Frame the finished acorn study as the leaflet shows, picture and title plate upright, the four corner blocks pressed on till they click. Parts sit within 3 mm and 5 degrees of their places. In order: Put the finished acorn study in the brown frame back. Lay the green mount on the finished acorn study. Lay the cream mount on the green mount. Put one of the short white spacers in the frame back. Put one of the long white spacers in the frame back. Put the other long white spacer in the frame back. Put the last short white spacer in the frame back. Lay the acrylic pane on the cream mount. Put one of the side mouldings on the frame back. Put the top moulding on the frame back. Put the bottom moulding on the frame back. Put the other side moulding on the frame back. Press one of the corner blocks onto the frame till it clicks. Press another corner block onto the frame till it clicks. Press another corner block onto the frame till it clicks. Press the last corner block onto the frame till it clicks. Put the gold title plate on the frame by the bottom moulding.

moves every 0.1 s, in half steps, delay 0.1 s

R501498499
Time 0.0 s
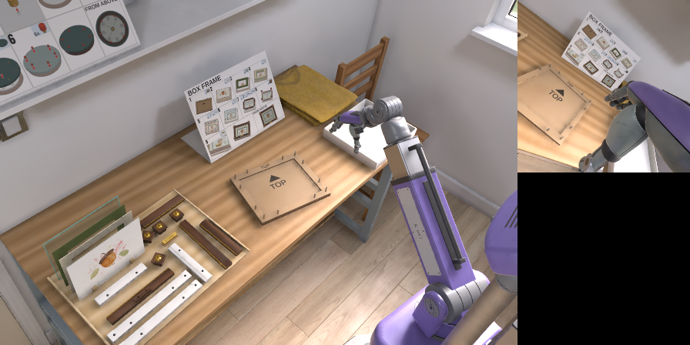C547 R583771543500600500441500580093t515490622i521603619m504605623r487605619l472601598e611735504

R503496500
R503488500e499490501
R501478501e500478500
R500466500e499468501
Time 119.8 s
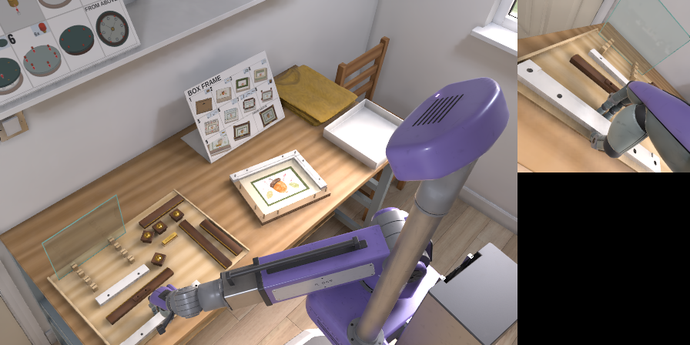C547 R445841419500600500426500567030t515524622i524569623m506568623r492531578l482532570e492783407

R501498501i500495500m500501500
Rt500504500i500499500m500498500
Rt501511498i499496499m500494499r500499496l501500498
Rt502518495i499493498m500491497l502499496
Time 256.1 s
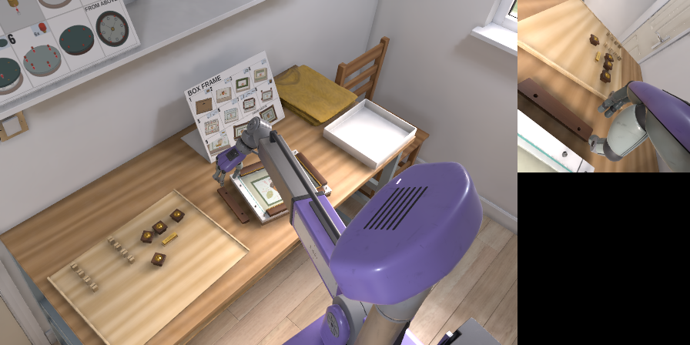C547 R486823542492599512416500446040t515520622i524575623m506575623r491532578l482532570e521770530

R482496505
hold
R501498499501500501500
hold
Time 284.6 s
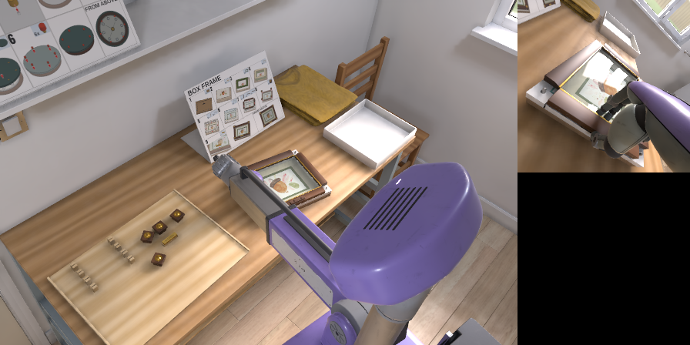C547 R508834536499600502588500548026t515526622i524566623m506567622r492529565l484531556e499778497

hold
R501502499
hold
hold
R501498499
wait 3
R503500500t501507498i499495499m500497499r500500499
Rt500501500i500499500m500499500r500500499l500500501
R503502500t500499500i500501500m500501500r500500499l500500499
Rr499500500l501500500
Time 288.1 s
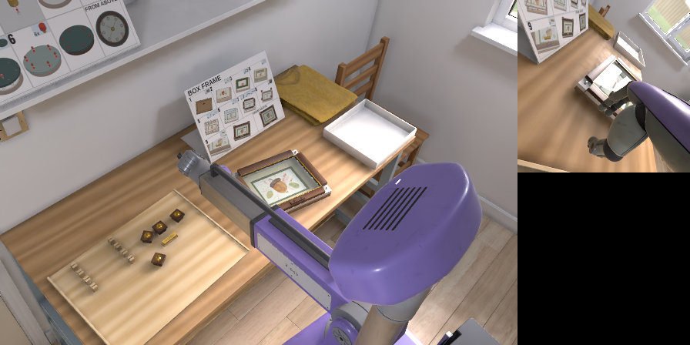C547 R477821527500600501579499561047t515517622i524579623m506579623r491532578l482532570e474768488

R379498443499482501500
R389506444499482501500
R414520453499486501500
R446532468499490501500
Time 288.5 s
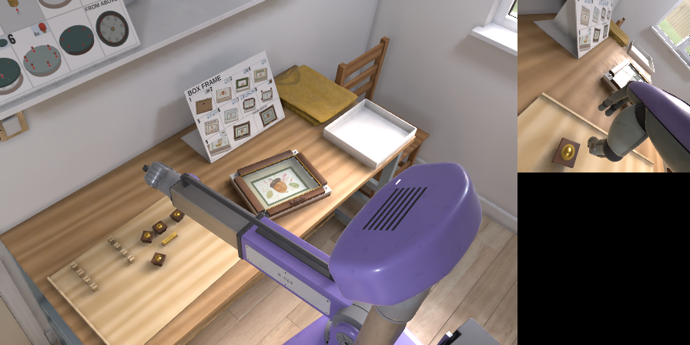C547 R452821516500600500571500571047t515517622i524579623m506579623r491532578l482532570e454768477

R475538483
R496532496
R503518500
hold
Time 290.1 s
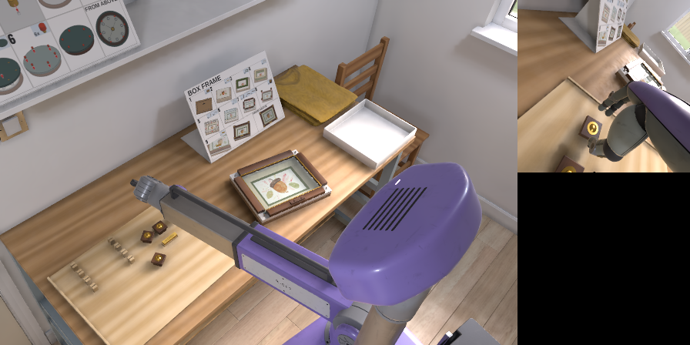C547 R445830512500600500565500576047t515517622i524579623m506579623r491532578l482532570e450775473

R505524497500488500500
R503526500
R503524500
R503520500
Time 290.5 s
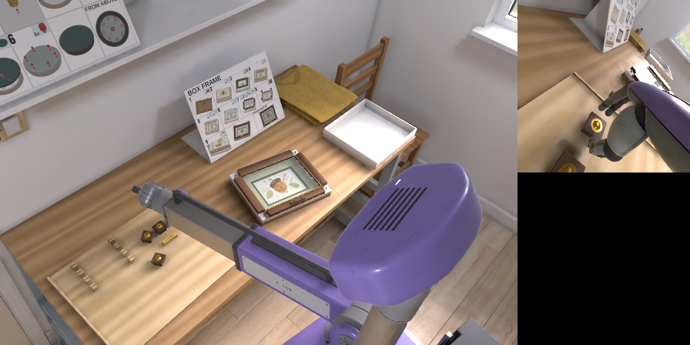C547 R446835511500600500559500581047t515517622i524579623m506579623r491532578l482532570e452780472

hold
hold
R503498500
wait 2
Rt500502500m500496500
Rt500504500i500499500m500494500
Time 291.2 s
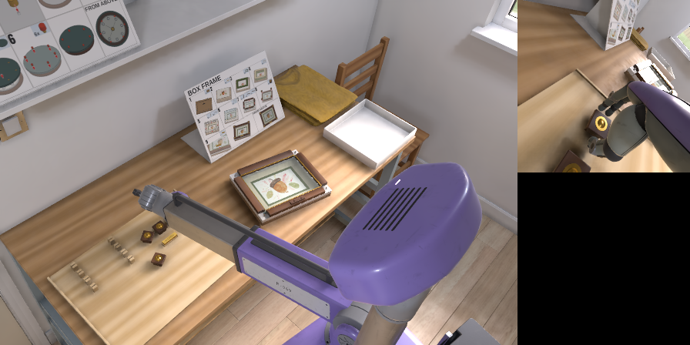C547 R446838512500600500559500581047t515517622i524579623m506579623r491532578l482532570e452782472

Rm500494500
Rt500504500m500494500
Rt500504500i500496500m500494500
Rt500504500i500493500m500496500
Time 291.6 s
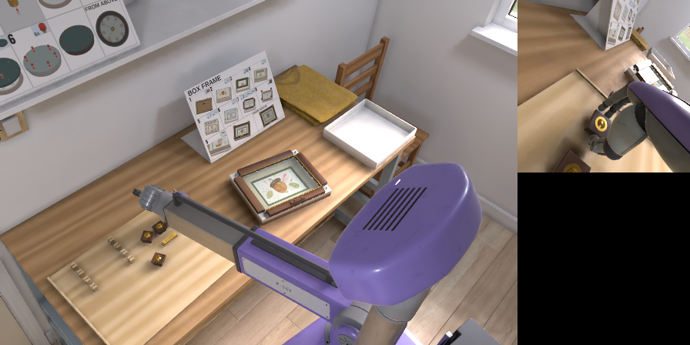C547 R446838512500600500559500581040t515520622i524578623m506572623r491532578l482532570e452782472

Rt500499499i500492499m500499499
Ri500491500
Ri500495500
Rt501510499i499498500m500495499
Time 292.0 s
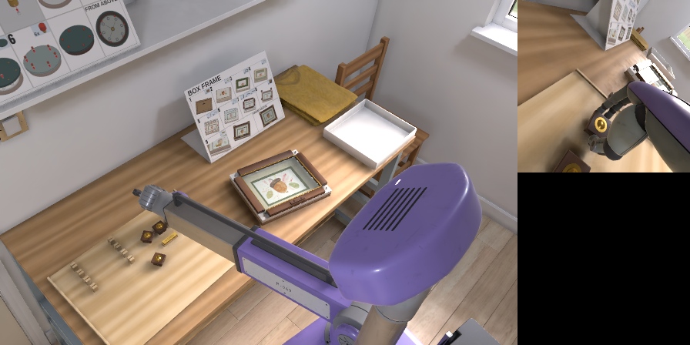C547 R446838512500600500559500581036t515519622i524570623m506571623r491532578l482532570e452782472

Rt502518497i499496499m500492498r500499496l501500497
Rt502521495i499493498m500490497l502499496
R503488500i499492498r500499496
R503470500t501519495i499490498m500488497r500499496l501499496
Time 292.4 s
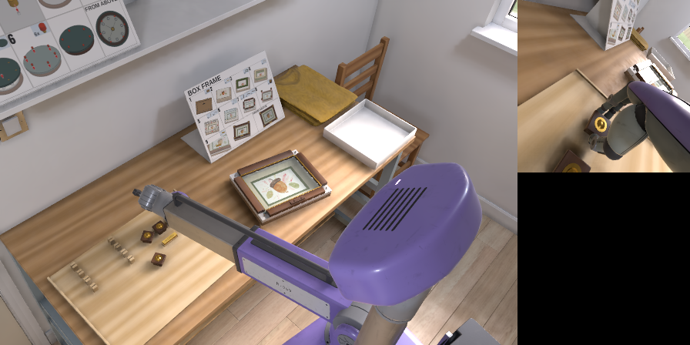C547 R446838511500600500559500581033t515522622i524570623m506570623r492531576l483532567e452782472

R506446500r500499496l501499496
R511422502r500499496
R536422508500506500500r500499496l501500496
R570444514500510500500r500499496l501500497
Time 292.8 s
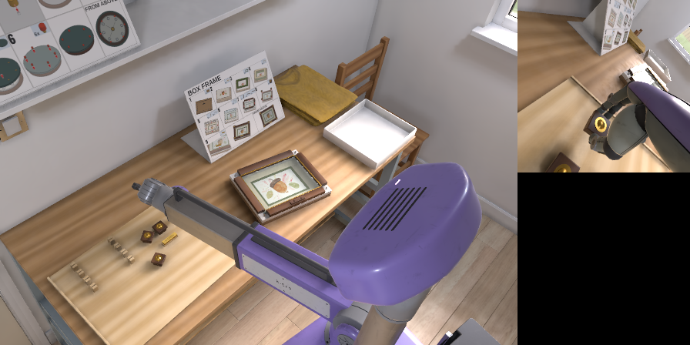C547 R446828512500600500559500581033t515522622i524570623m507569624r492530572l483530563e453774472

R597472517500514500500
R609486516500516500500r500499496l500500498
R610494512500518500500
R612498509501518499500r500500496l500501498
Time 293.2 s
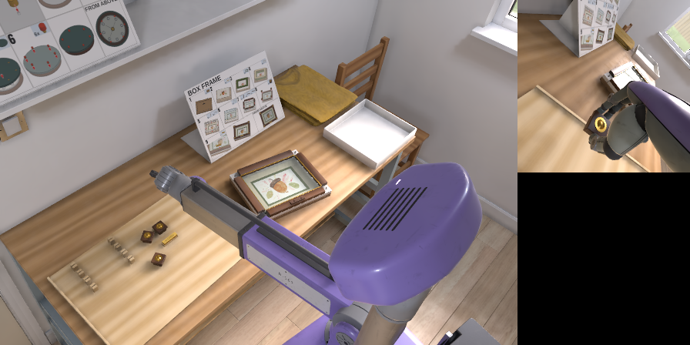C547 R463821515499600500566501575033t515521622i524569623m507569624r492529568l484530559e466767475

R612500506501516499500
R612498503500516500500
R610498499500518500500m499488496r500500497
R612498495501518499500
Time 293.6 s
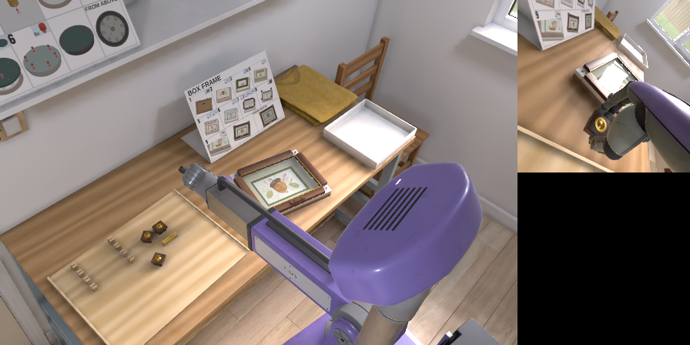C547 R486821517499600500574501567033t515521622i524569623m507569624r492529565l483531557e485767477

R610498491500518497500
R610498485499518499500
R603504484499516499500
R590512484501514499500
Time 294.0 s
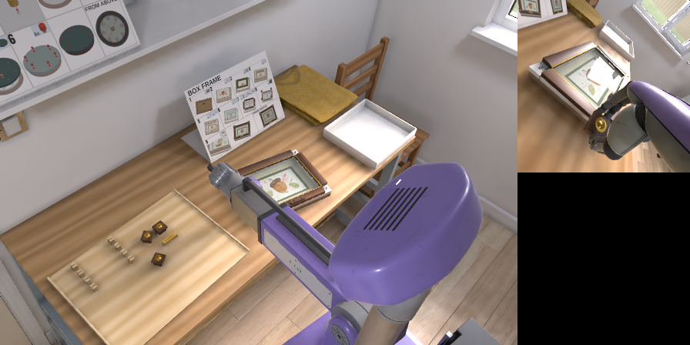C547 R508821515499600500582501557033t515521622i524569623m507569624r492529564l483531556e502767476

R563522486501510499500
R534530492
R510526498499502499500
R500514500
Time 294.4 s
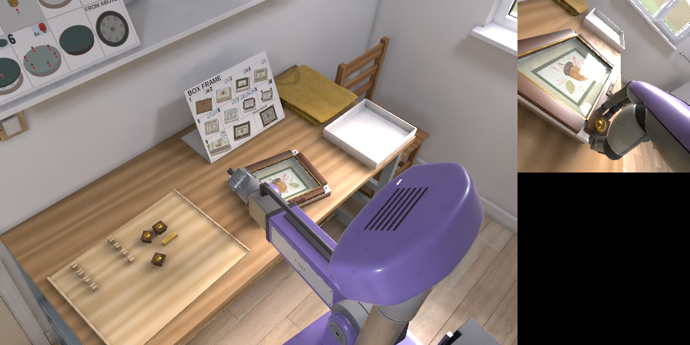C547 R522825513499600501586500551033t515521622i524569623m507569624r492529564l483531556e513770474

hold
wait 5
R500500500
hold
hold
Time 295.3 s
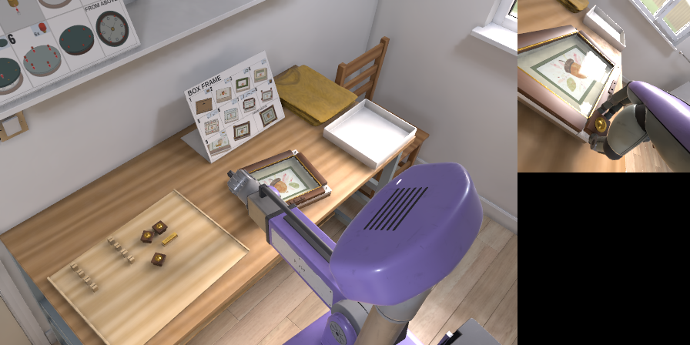C547 R521827513500600500586500551033t515521622i524569623m507569624r492529564l483531556e512772475

R501498499
hold
R503498500497498497500
R503500500493496493500
R501502501491496492500
R500504500
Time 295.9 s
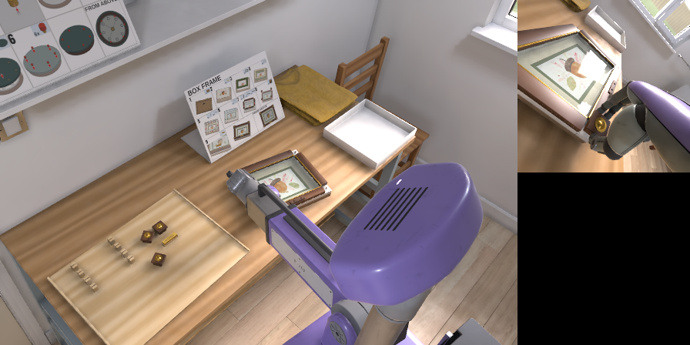C547 R521827513503600497585499552033t515521622i524569623m507569624r492529564l483531556e512772475

R501506499
R501508499m499487495
R503510500
R501508501
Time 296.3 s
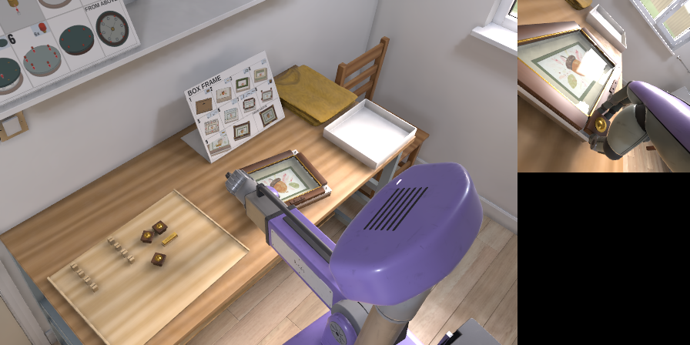C547 R521829513504600495585499553033t515521622i524569623m506569623r492529564l483531556e511773476

R503508500
R503508500
R503508500
hold
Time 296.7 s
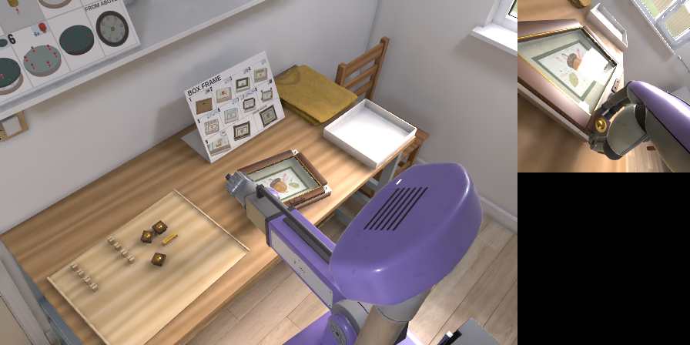C547 R522831513504600495585499553033t516521622i524569623m506569623r492529564l483531556e511775477

hold
hold
Rt500510498i499496499m500494498r500500499
Rt500499500i500499500m500499500r500500499
R500498500i500501500m500501500r499500500
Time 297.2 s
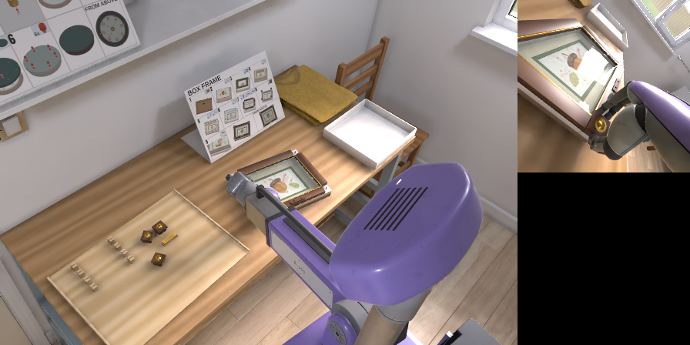C547 R522831513504600495585499553034t516520622i524569623m506569623r492529564l483531556e511776477

Rm500501500r499500500
Rt500500499i500501500m500501500r500500499
Rt500499500i500501500m500501500r500500499
Rt500496500i500506500m500505500r501500500l500500501
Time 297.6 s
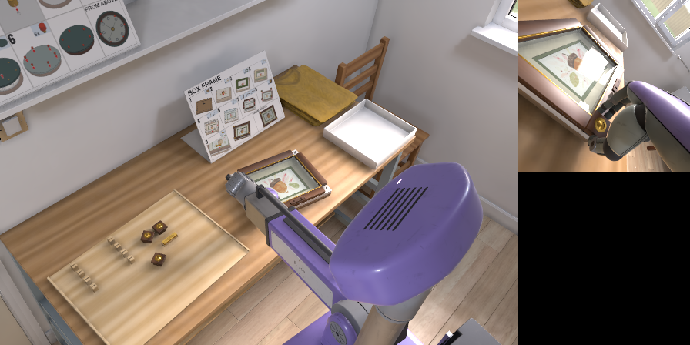C547 R521831513504600495585499553037t516519622i524571623m506570623r492529565l483531557e511775477

Rt500495500i500508500m500510499r500501505l500500502
Rt500497500i500506500m500508500r499501506l500500508
Rt499500500m500504500l500501510
R501498499t499502500r499502508l499501510
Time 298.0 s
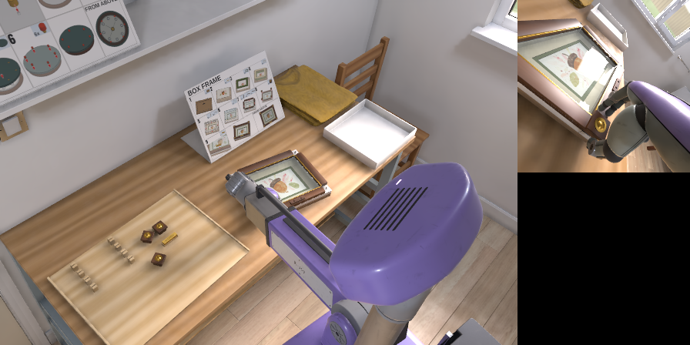C547 R521831513504600495585499553049t516515622i524578623m506579623r492529570l483531561e511775477

Rm500499500r500502507
R501488499i499500500r500501503l500500504
R501474499t500501500r500500502l500501502
R493470493501500501500r500500501l500501502
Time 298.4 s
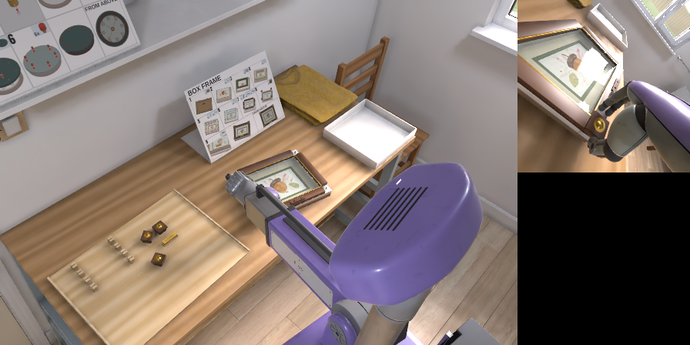C547 R521830513504600495585499553047t515517622i524578623m506579623r492531577l482532569e511775477

R474478485506500505500
R466492481507500507500
R472506483506500505500
R485514490
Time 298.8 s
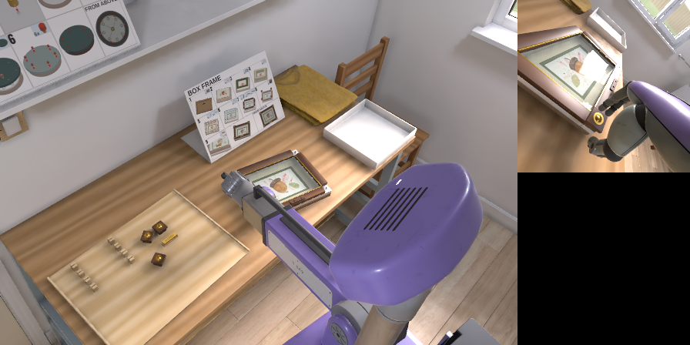C547 R516826510501600499585499553046t515517622i523578623m506578623r492531578l481532570e508771473

R494516495501500501500
R501518499
R501520499
R500522500
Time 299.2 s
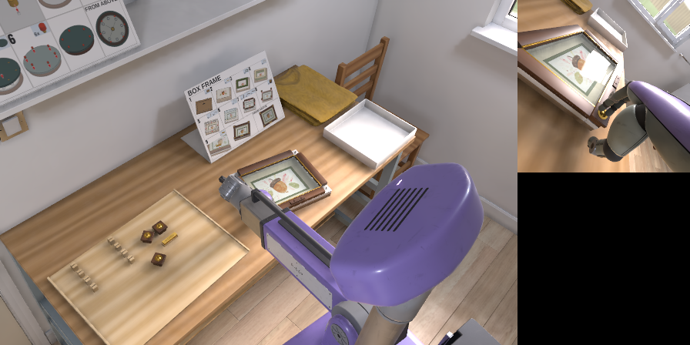C547 R515829509501600501585498553046t515517622i523578623m506578622r492531578l481532570e507773471

hold
hold
R500502500
R496482499498498506500m500500502
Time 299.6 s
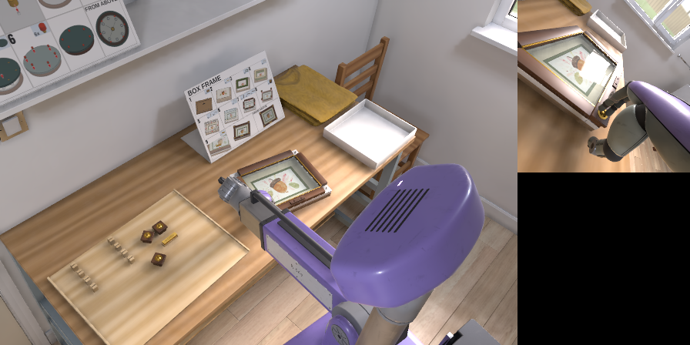C547 R515829509503600502585497553046t515517622i523578623m506578622r492531578l481532570e506774471

R474460496498492506500
R447448487497486503500
R412462478499478501500m500500499
R391484469499472501500
